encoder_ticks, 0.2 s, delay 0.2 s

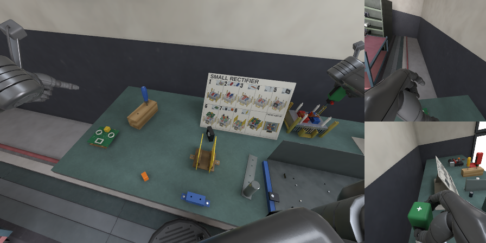R joints 92 79 -99 54 -142 66 -40, 383 -861 279, 51 -51 -69, -69 -73 3, 37, tips 18 19 124, 24 70 125, 7 70 125, -10 43 56, -22 42 51. L joints 83 52 -67 118 -144 95 -44, 540 251 381, 69 -33 -65, -42 -91 1, 54, tips 15 1 125, 15 -92 126, 6 -43 72, -10 -40 64, -21 -39 58. Torso joints 389. Base. Head -16 47. Camera 57 -13 634, 66 -19 -73, -27 -96 0
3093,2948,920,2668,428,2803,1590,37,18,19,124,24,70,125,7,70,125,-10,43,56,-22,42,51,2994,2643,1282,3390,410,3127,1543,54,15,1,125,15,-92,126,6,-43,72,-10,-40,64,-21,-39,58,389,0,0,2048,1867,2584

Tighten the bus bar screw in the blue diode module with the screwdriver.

3085,2943,916,2659,437,2797,1590,21,15,42,119,23,61,123,6,58,121,-10,43,56,-21,42,51,2995,2641,1281,3389,410,3129,1543,54,15,0,125,15,-93,126,6,-43,73,-10,-40,65,-21,-39,58,389,0,0,2048,1868,2584
